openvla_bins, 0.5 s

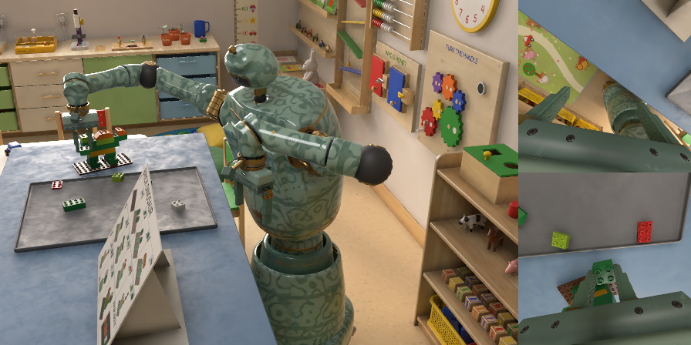R -582 -83 1998, 1 91 42, -93 16 -32, 31. L -16 93 1507, 0 90 43, -58 -35 74, 110. Base. Camera 893, 0 -90 -43

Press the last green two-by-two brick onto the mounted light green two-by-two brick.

115 80 165 127 101 117 0 128 128 128 128 128 128 255 128 128 128
